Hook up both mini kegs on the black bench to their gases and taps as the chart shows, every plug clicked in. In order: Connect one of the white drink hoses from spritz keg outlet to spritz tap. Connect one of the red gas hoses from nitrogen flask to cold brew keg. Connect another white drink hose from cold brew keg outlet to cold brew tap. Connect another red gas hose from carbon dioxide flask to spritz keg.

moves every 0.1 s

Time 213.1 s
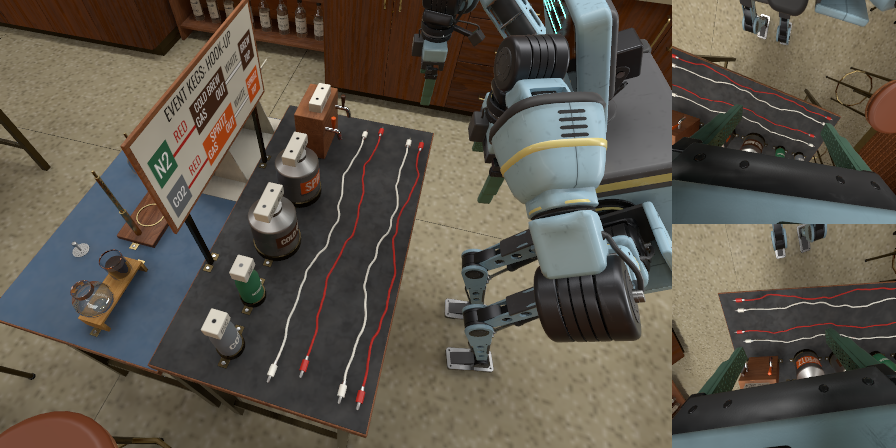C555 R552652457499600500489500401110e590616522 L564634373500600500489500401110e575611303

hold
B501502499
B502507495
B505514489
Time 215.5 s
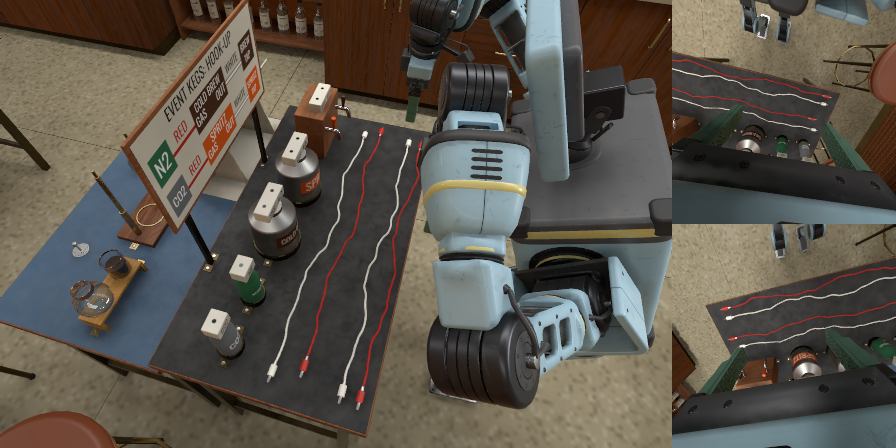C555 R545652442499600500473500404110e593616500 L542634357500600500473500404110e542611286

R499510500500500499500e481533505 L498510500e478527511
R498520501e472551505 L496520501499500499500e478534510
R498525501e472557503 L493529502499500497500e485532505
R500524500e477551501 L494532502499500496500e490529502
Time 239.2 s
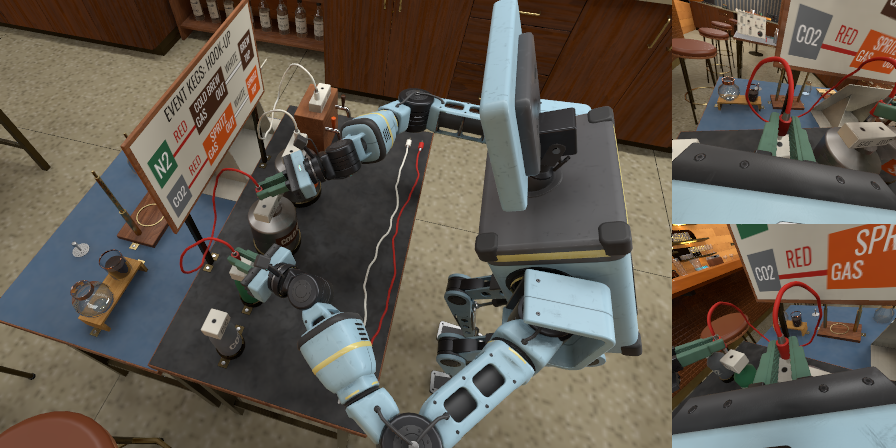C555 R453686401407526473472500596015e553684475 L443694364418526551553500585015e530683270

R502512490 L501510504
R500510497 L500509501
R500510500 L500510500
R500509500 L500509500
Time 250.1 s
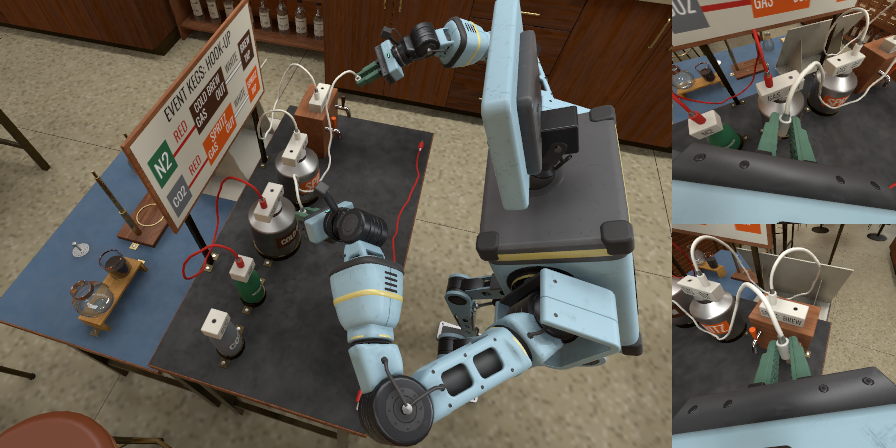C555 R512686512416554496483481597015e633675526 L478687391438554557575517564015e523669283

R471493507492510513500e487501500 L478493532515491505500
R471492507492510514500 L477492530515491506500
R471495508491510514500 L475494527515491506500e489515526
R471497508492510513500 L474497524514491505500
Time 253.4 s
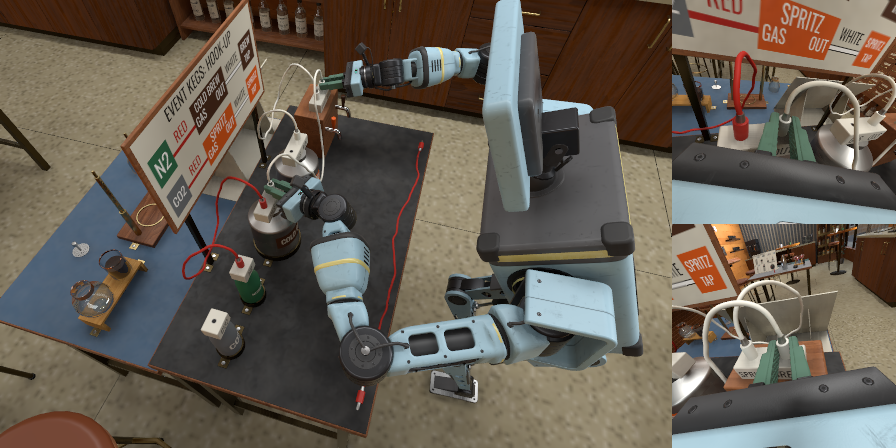C555 R486693515403525509509500600015e615682525 L457694415421525556558500581015e514687308

hold
R499507501499500497500 L499507500499500498500
R499500501499500498500 L500500500499500499500e500495498
R500498500500500499500 L500498500e500494498
Le500497499
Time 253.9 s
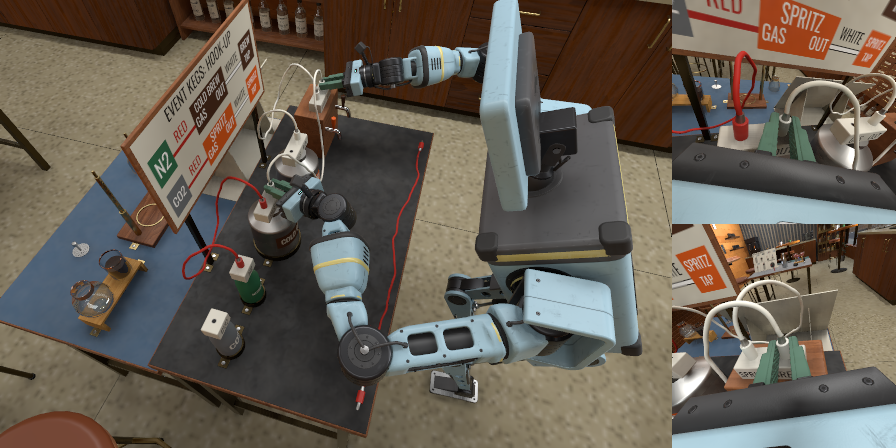C555 R486693515404526508509500600015e616681525 L457694415422526556558501581015e514686307

hold
hold
R500498500500500500514 L500498500501500500514
hold
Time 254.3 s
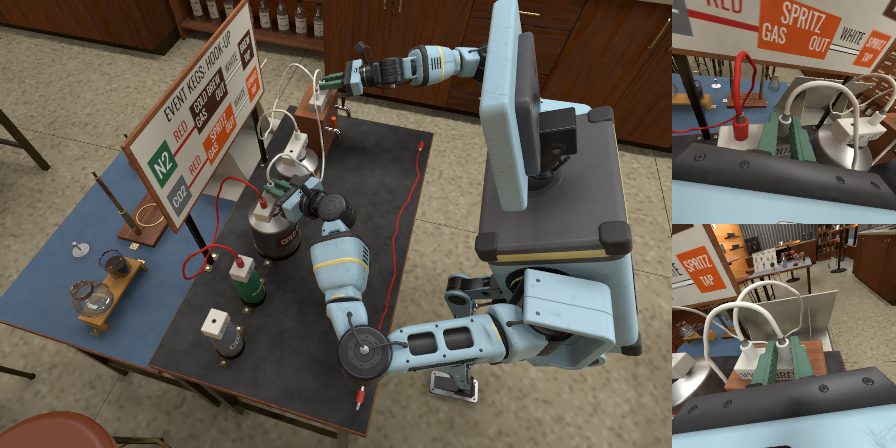C555 R486692515404526508509500600027e615681525 L457693415422526557559500581024e514686307

hold
L500501500
R501501500 L501501499
R506500500 L505500496
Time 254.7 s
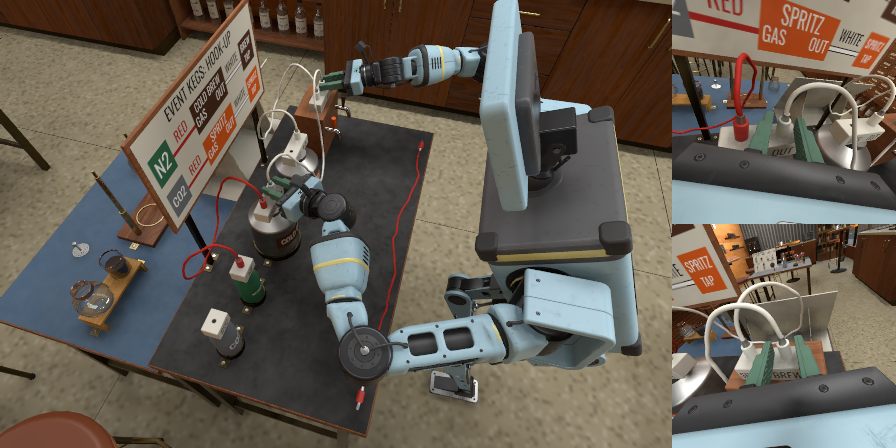C555 R486692515404526508509500600029e616681525 L458693415422526557559500581029e514686307

R513499499 L511499492
R520498497 L517498489e502497489
R525498495501500499500 L521498487499500500500e503496485
R529500493503497495500 L525500483494503498500e504490482
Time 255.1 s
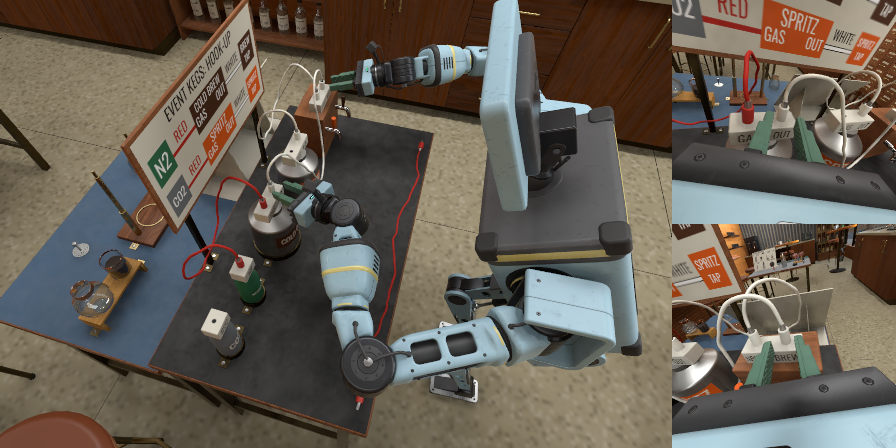C555 R494692514404526509509499600029e623681526 L464692410422526556559500581029e515685302

R532502491506492491500 L528502478489506496500e507483474
R533504490508490488500 L529504474486508495500e509480471
R533503490509490487500 L528505472486509495500e511480472
R532507489509489486500 L527508470485509495500e513482470
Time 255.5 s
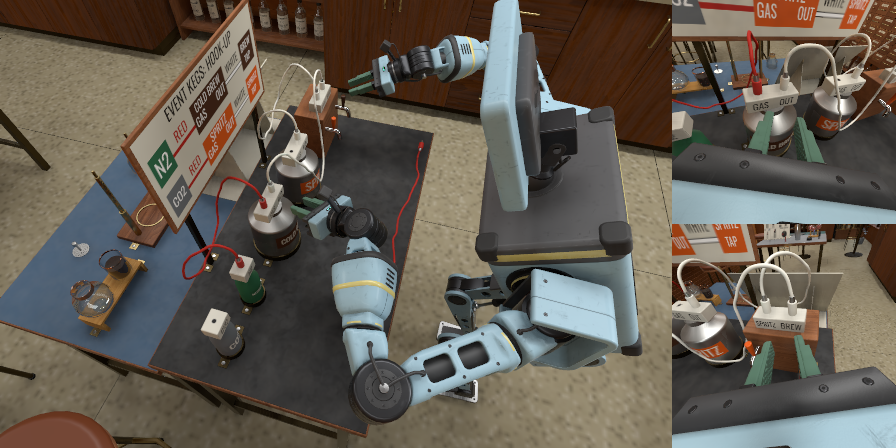C555 R510693510410543500493486599029e634678526 L478694398431543558569512572029e519678290

R531506490508489487500 L526506467485509495500e515483471
R531508490508490487500 L524508465485509494500e517486469
R531509490509490487500e508498499 L523509463485509494500e519488470
R530508491509489487500e506498499 L523510461485509495500e521490470
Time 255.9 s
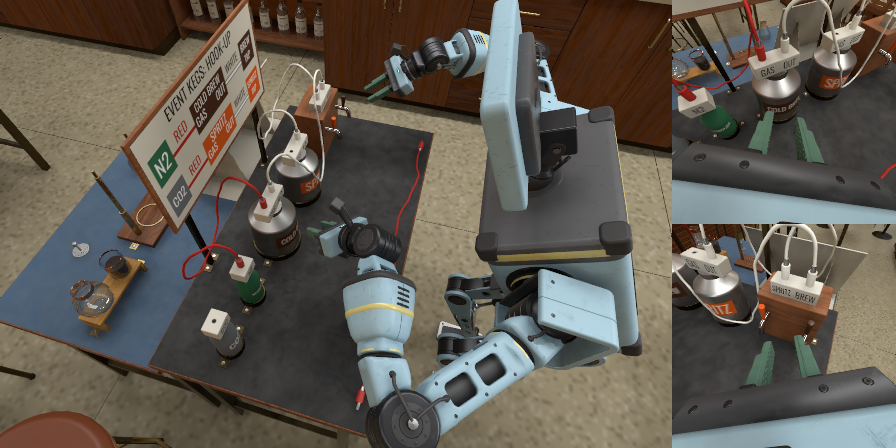C555 R522696506419558494477477595029e642678526 L487696385441559556577520560029e526671277

R530511491508489486500e510500498 L522512460485508494500e522494471
R530512491508490487500 L521511460485508494500e522497472
R529513492509490487500 L520512459485509495500e523499474
R528513493509490487500 L519514458485509495500e524501474
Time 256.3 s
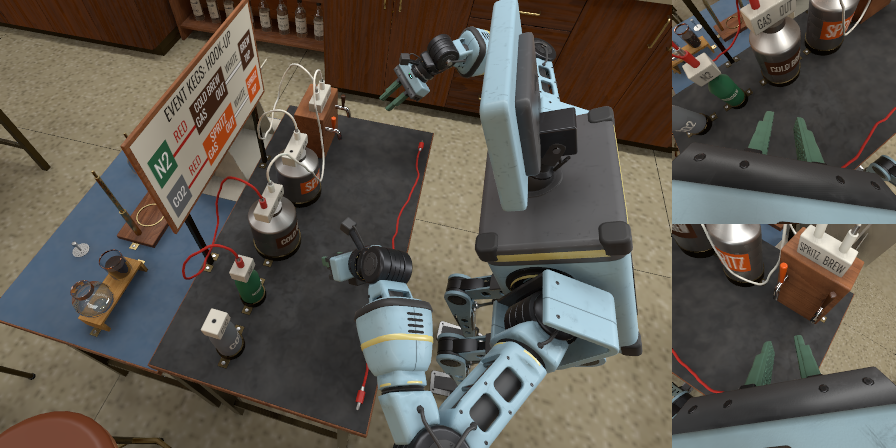C555 R537702502435575492456471585029e646678525 L498702365454576547587526543029e536670264

R527513493509490487500 L517514457485509494500
R527514493509490487500 L516515457485509494500
R526515493509490487500 L515515457485509495500
R524516494508490487500 L515516458485509495500
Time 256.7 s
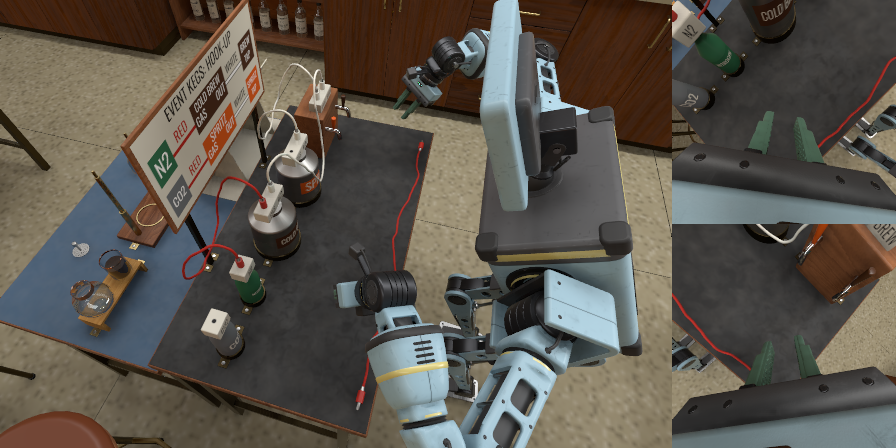C555 R548708499451587494438470573029e648678525 L505708346467588534593526525029e546672255

R523516495508490486500 L514517459485509494500
R522517495509490486500 L512517460485508494500
R521517496509490487500 L511517462485508495500
R520518497509490487500 L511518463485509495500
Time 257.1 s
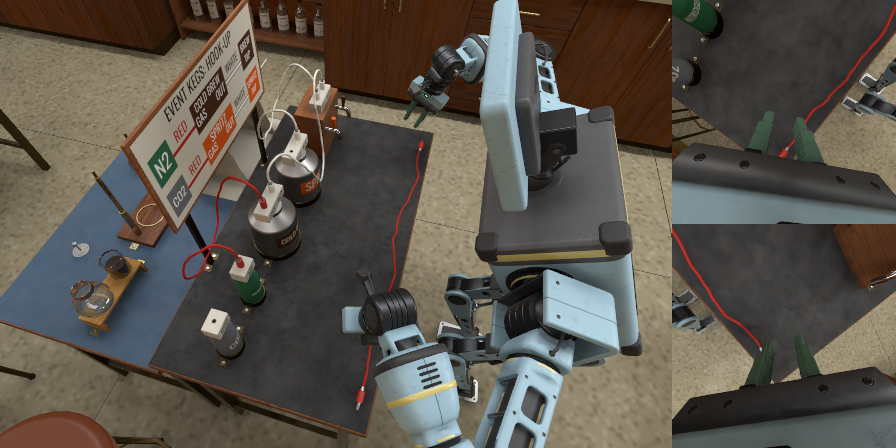C555 R558715498470595501423475559029e646678525 L511716329477596518597522507029e554675250

R519518497509491487500 L510519465485509495500
R517519497508491487500 L508519467485508495500
R515519499508490487500 L507519470485508495500
R514519500509490487500 L505519473485508495500
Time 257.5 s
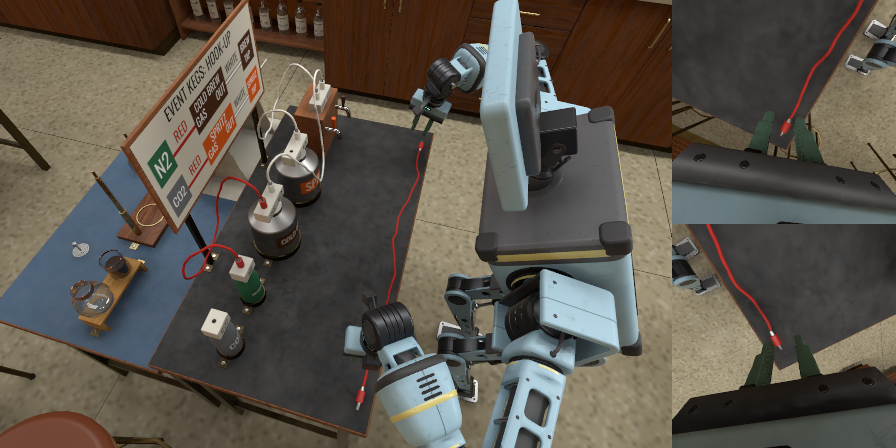C555 R564723497486599509413483546029e641678526 L514723316485599501599515492029e558677247

R512519501509490487500 L505519476485509495500
R510519501509490487500 L504519479485509495500
R509520502508491488500e481500502 L503520483486508495500
R506519503506493491500e487499501 L501518488489506496500
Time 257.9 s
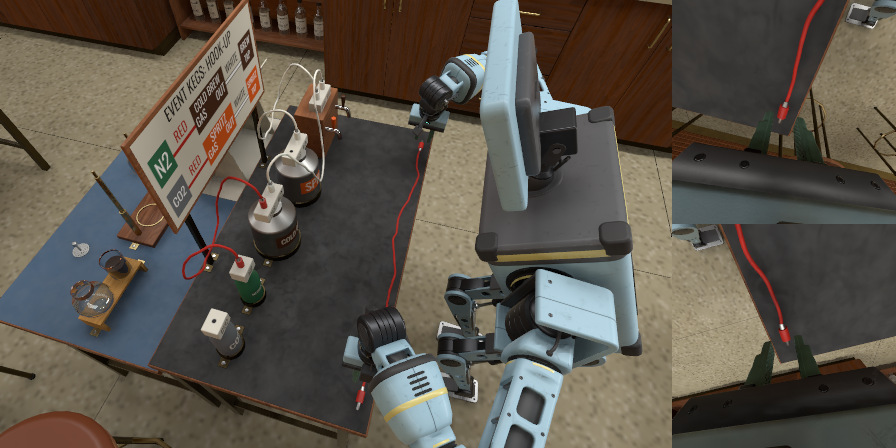C555 R569732497504597522405497530029e634679526 L516733306492597479597502476029e556678248

R503515503504496494500 L501516492493504498500e494500502
R502509501502498497500 L500509496e498498501
hold
hold
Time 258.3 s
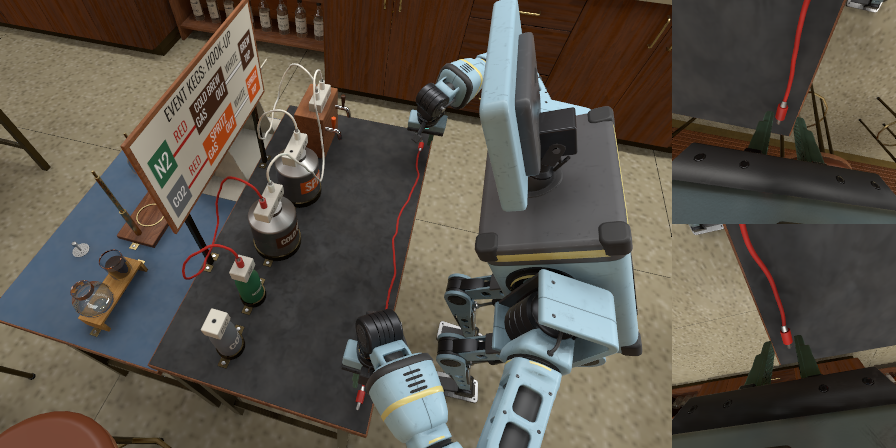C555 R570736498507597525404500527029e631679526 L516736305493597475596500473029e555678249

R500500500
R500502501 L500502500
R500508504 L498508498
R501515506500501500500 L496515496
R501518506 L496518495
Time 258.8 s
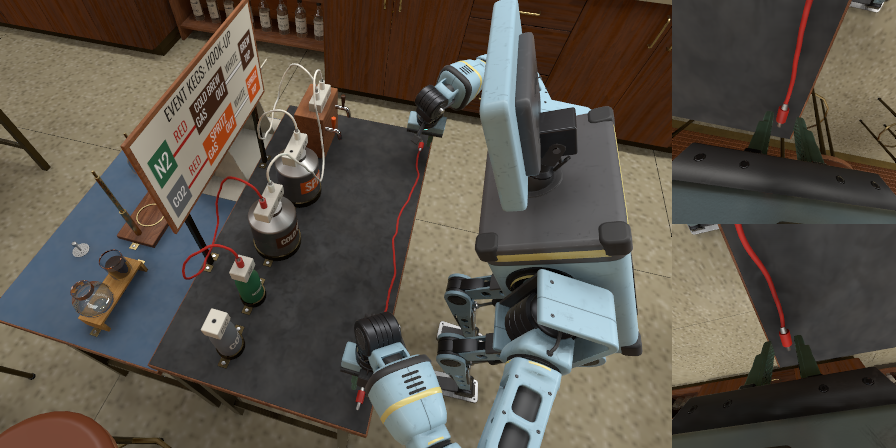C555 R570739499507597525404500527029e632680526 L515739304493597475596500473029e555679249

R501518506 L498518495
R501516504 L499515496
R501512503 L499512497
R501507502 L499508498
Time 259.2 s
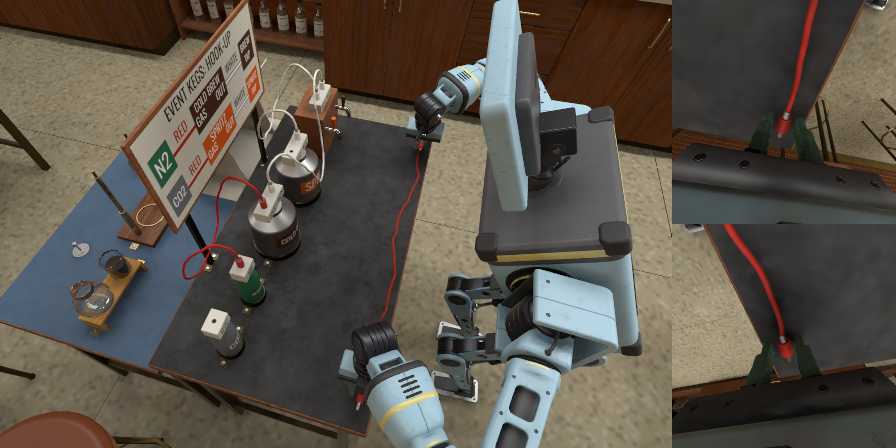C555 R571746501507597525404500528029e633682526 L514746302493597475596500473029e556681249

R500504501 L499504499
hold
hold
R500502501500500500471 L499501500500500500470
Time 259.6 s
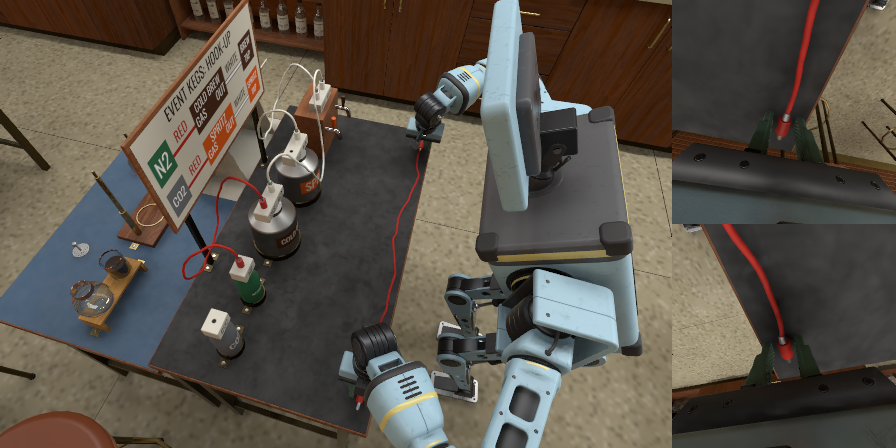C555 R571746501507597525404499528029e633682526 L514747302493597475596500473029e556681249

hold
R501502500
hold
hold
L500501500
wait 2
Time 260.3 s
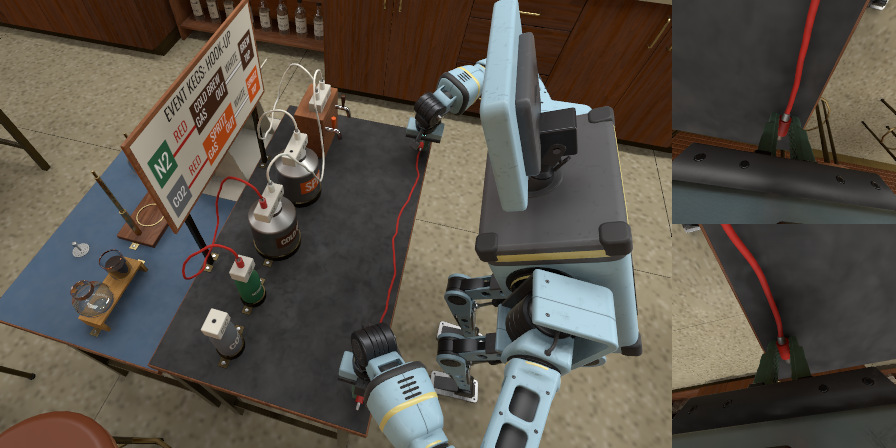C555 R570746501506597525404499527015e634682526 L514747302493597475596500473015e556681249

R500492499 L499490500
R499480498499501500500 L498479501501500500500
R494469495497503503500 L496470502505497502500
R490465491494505506500 L494468503509494504500
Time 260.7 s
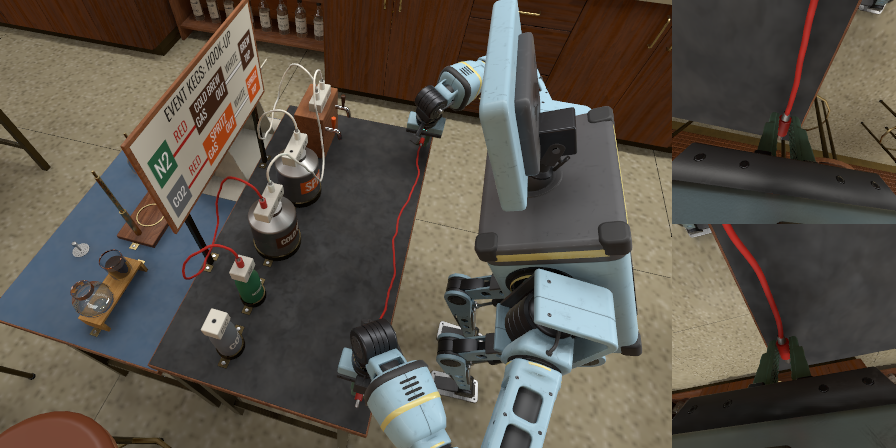C555 R569739500505597523404498529015e634680526 L513739302492597478597502475015e557680248

R487465488492507509500 L492469505512492505500
R484467486491509511500 L490473506513490506500
R482468485491509512500 L488475506514490506500
R479468483490509513500 L486475506514490506500
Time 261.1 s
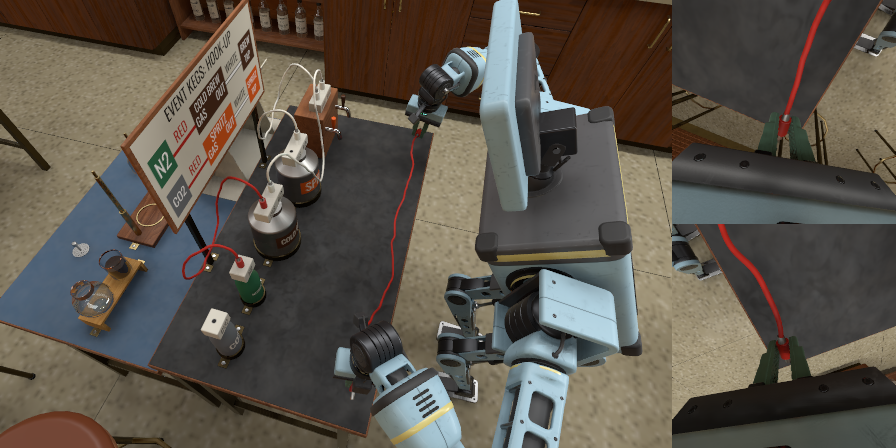C555 R563724495492599511410488542015e635678526 L509726305485599495598514490015e563679245

R477469482490509513500 L484476506514490506500
R475470481490508512500 L482477507514490507500
R473471480490508512500e489491499 L481478508515490507500
R471471479490509512500e488491500 L481479508515490506500
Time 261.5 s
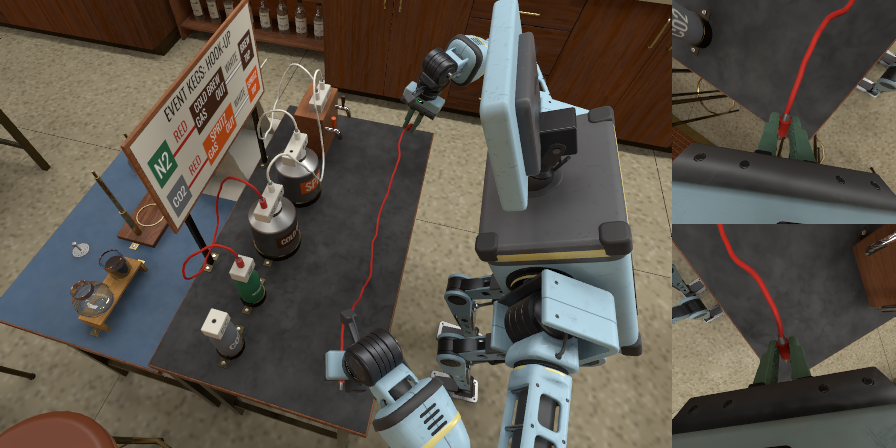C555 R552710486474597498419479555015e631675526 L501716308475596513597524509015e567678243

R470471479490509512500e484492499 L479480508514490506500
R469472478491509512500e482492499 L478481508514490507500
R467473478491509513500 L476481508515490507500
R465475478490509513500 L475482508515490507500
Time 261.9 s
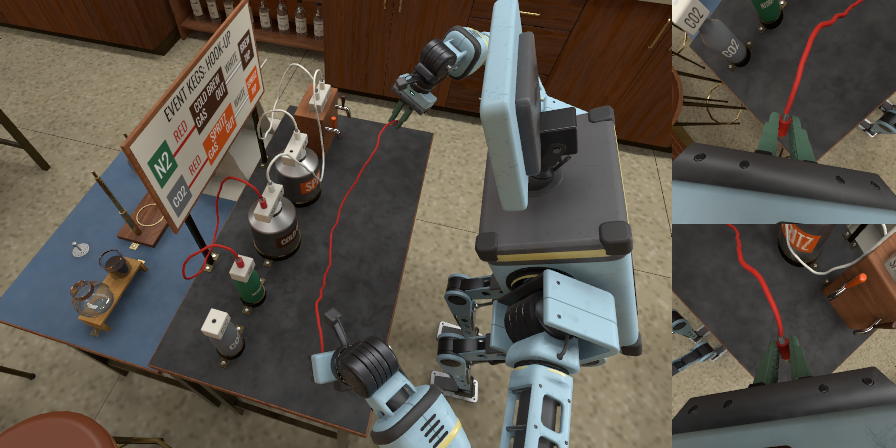C555 R539698476456589489432475569015e623671526 L492707311463588529591529530015e567678243

R464477478490509512500 L475483508514490506500
R464477478490509512500 L474484509514490507500
R464479479490509513500 L473485509514490507500
R463481479491509513500 L472486508515490507500
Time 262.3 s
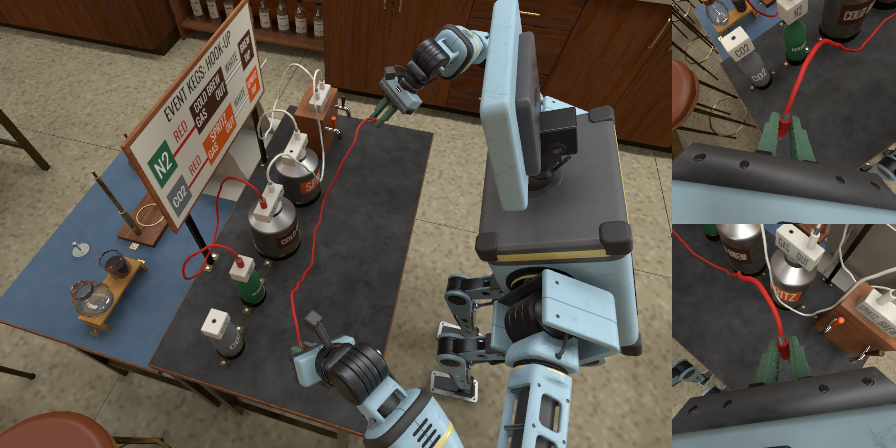C555 R523688467439578484447475581015e613669524 L480701315449577539582529549015e565677244

R462483480491509513500e476494493 L471487509515491507500
R461484481490509513500 L471489509514490506500
R461486483490508513500 L471489509514490506500
R462490484491508513500 L470490509515490507500
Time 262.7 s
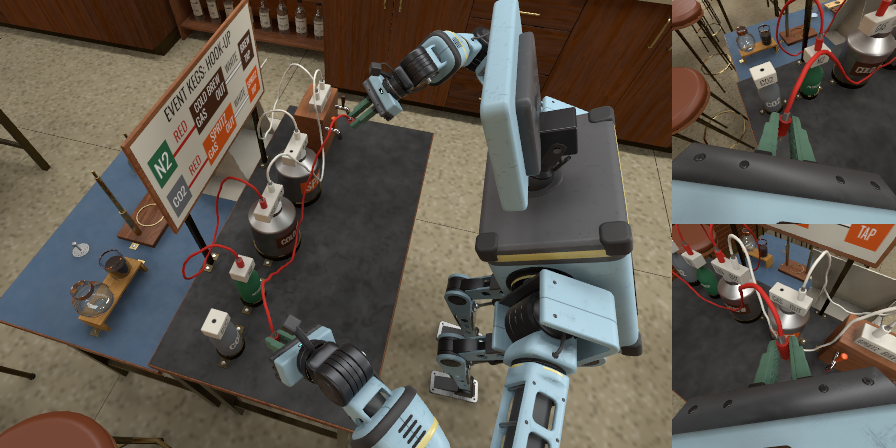C555 R508681459425564482461479589015e601668520 L469696318438564545572524564015e562677246

R462492485491509513500 L470492509515490507500
R462494486490510513500e486505494 L469493509514490507500e488497506
R462497489490509513500e475510488 L469494509514490507500e492498504
R462499491491509512500 L469494509514490507500
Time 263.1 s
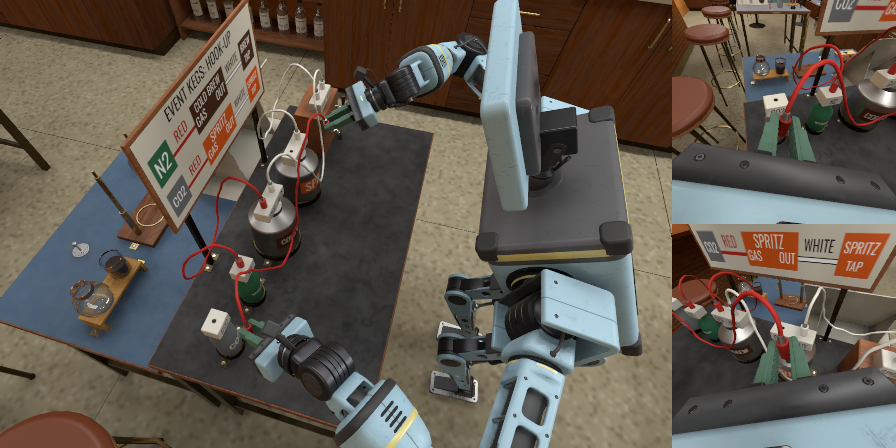C555 R490678452412544485478488597015e590670516 L454692323424544547558514580015e556676248

R463504493491509512500 L469497509514490506500
R464505495491509512500 L469498509514490506500
R467509498493507509500 L471500508511492505500
R472511500496504506500 L474501508507495503500
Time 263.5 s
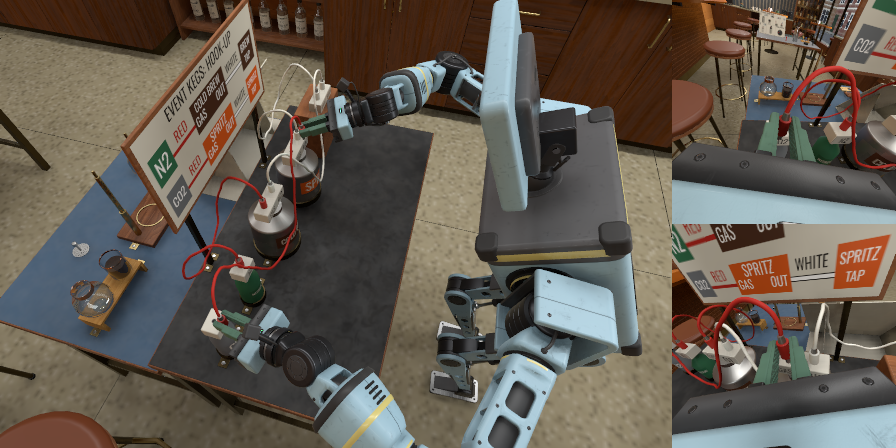C555 R476680449405530491490498599015e579680509 L442692326415530543546503589015e548678254

R479511501e489509491 L479502507504497502500
R485509502500501501500e493503494 L483502506
R492505501 L491501503
hold
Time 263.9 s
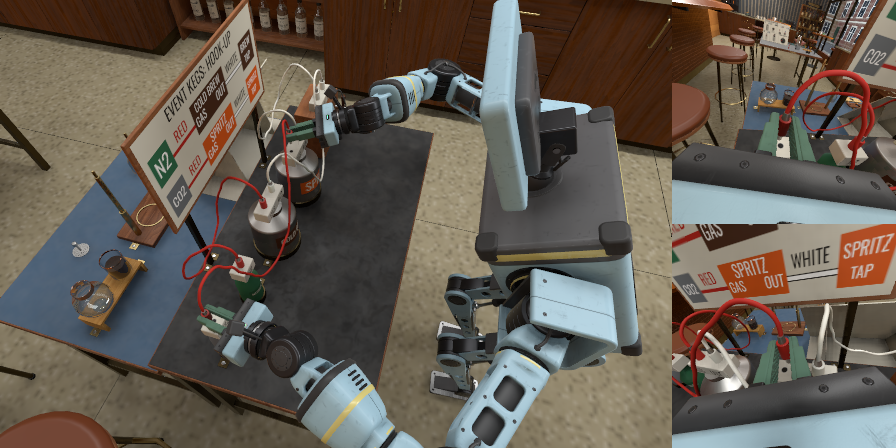C555 R467684450404526493493500600015e576682506 L433693329413526542543500590015e542679258

hold
hold
L500500500
hold
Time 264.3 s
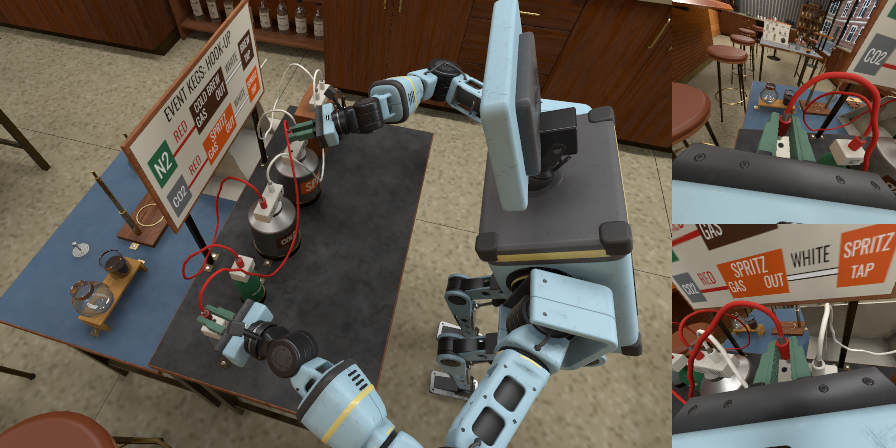C555 R467684450404526493493500600015e576682506 L433693329413526542543500590015e542679258

hold
hold
hold
hold
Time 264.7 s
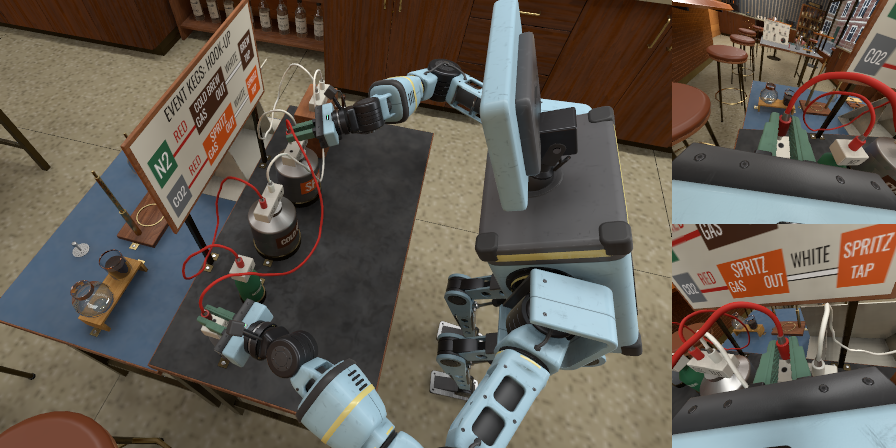C555 R467684450404526493493500600015e576682506 L433693329413526542543500590015e542679258

hold
hold
hold
hold
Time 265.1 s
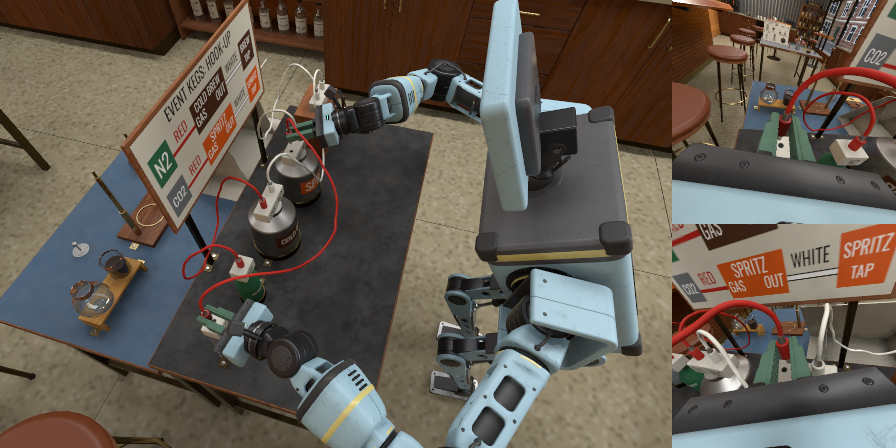C555 R467684450404526493493500600015e576682506 L433693329413526542543500590015e542679258

hold
hold
hold
hold
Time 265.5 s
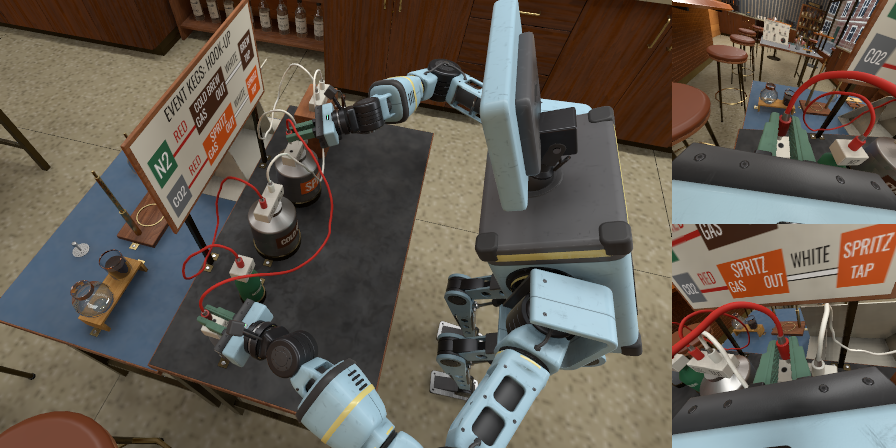C555 R467684450404526493493500600015e576682506 L433693329413526542543500590015e542679258

hold
hold
hold
hold
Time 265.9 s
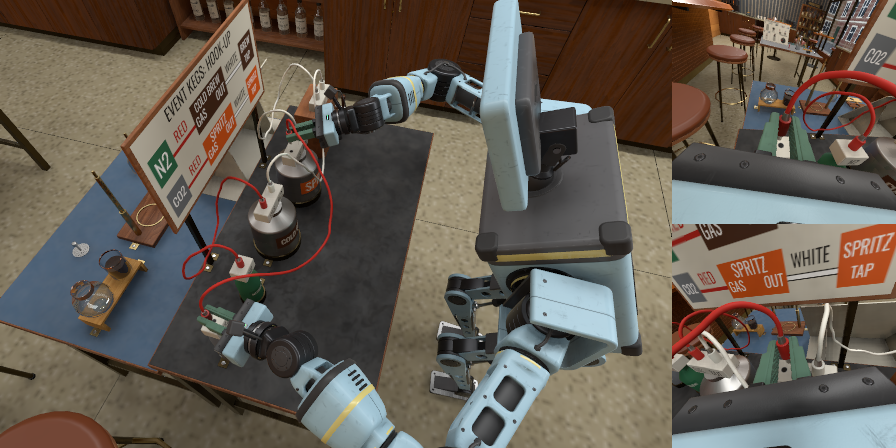C555 R467684450404526493493500600015e576682506 L433693329413526542543500590015e542679258

hold
hold
hold
hold
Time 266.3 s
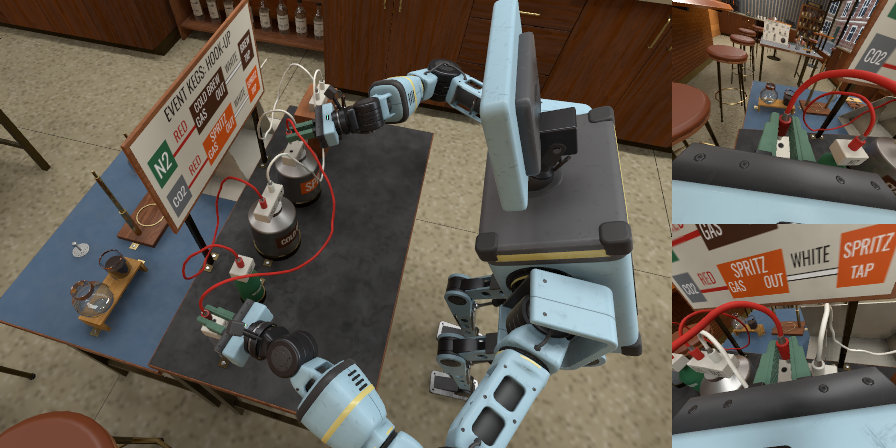C555 R467684450404526493493500600015e576682506 L433693329413526542543500590015e542679258

R500504495 L500504503
R500509490 L501509506
R500511492 L501510505
R500509497 L500509502
